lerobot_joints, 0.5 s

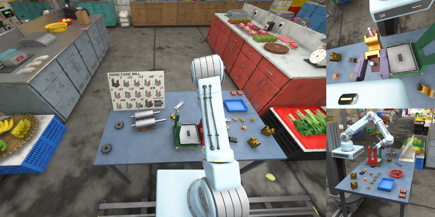R joints -8 50 -21 92 -40 123 -59, 454 -57 226, -87 -1 -49, -1 100 0, 29. Torso joints 595. Base. Head 0 49. Camera 18 184 779, 65 0 -76, 0 -100 0
{"j1.pos": -8.0, "j2.pos": 50.4, "j3.pos": -21.3, "j4.pos": 92.2, "j5.pos": -40.3, "j6.pos": 122.9, "j7.pos": -59.4, "grip.pos": 40, "t1.pos": 595.2, "forward.pos": 0.0, "left.pos": 0.0, "turn_left.pos": 0.0, "pan.pos": -0.1, "tilt.pos": 49.3}

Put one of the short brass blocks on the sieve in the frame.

{"j1.pos": -7.1, "j2.pos": 59.8, "j3.pos": -20.0, "j4.pos": 91.0, "j5.pos": -31.3, "j6.pos": 111.4, "j7.pos": -52.8, "grip.pos": 25, "t1.pos": 595.3, "forward.pos": -0.1, "left.pos": 0.0, "turn_left.pos": 0.0, "pan.pos": -0.1, "tilt.pos": 49.3}
